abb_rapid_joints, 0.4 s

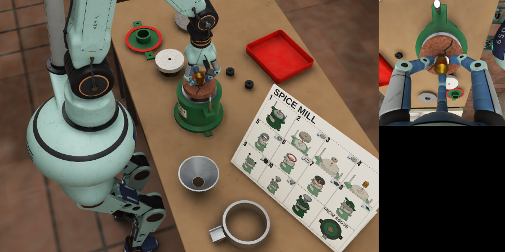R joints 0 0 136 0 35 -146, 296 0 186, 0 0 -100, -83 55 0, 36, tips 0 -26 146, 24 13 147, -20 13 146. Torso joints 269. Base. Camera -63 -894 1275, 20 54 -82, 94 -34 0
MoveAbsJ [-0.1,0.5,136.2,-0.1,35.3,-146.2], vmax, fine, tool0;
g_MoveTo 35.5;
Set_thumb [0.0,-25.9,146.5];
Set_index [24.0,12.9,146.8];
Set_middle [-20.2,13.1,145.9];
Set_torso [269.3];
Set_base [0.0,0.0,0.0];

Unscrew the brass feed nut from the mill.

MoveAbsJ [0.1,0.5,136.1,0.2,35.2,-99.2], vmax, fine, tool0;
g_MoveTo 36.4;
Set_index [22.6,12.9,146.8];
Set_middle [-22.9,13.7,146.3];
Set_base [-0.1,0.1,0.0];
